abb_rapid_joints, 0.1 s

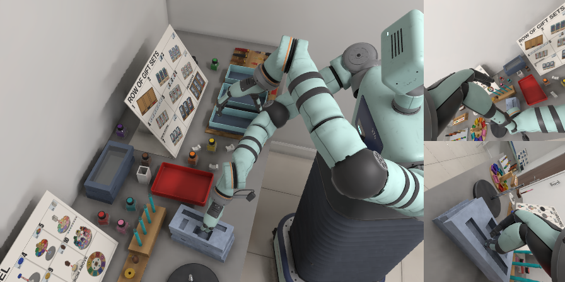R joints 71 2 -49 63 54 -72 19, 563 149 71, 25 -13 -96, 48 88 1, 0, tips 12 30 104, 13 48 105, 5 37 57. L joints 135 47 -82 95 127 -104 110, 471 8 434, 0 0 -100, -100 0 0, 81, tips 13 10 103, 18 -89 104, 3 -90 105. Torso joints 236. Base. Camera 566 646 1142, -2 -61 -79, -100 4 0
T_ROB_R: MoveAbsJ [70.9,1.8,-49.4,63.0,54.4,-72.4,18.5], vmax, fine, tool0;
T_ROB_R: g_MoveTo 0.3;
T_ROB_R: Set_thumb [12.1,29.7,104.1];
T_ROB_R: Set_index [13.2,48.3,105.0];
T_ROB_R: Set_middle [5.0,36.8,57.2];
T_ROB_L: MoveAbsJ [134.7,47.2,-82.4,95.5,127.2,-104.0,110.4], vmax, fine, tool0;
T_ROB_L: g_MoveTo 80.6;
T_ROB_L: Set_thumb [12.7,10.3,103.3];
T_ROB_L: Set_index [17.8,-89.0,104.3];
T_ROB_L: Set_middle [3.4,-89.5,105.3];
Set_torso [236.3];
Set_base [0.0,0.0,0.0];

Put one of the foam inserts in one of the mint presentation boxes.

T_ROB_R: MoveAbsJ [70.9,1.8,-49.4,63.0,54.4,-72.3,18.5], vmax, fine, tool0;
T_ROB_R: g_MoveTo 0.0;
T_ROB_R: Set_thumb [14.1,38.6,101.1];
T_ROB_R: Set_index [15.3,39.4,102.0];
T_ROB_R: Set_middle [5.0,36.8,54.7];
Set_base [0.0,-0.1,0.0];
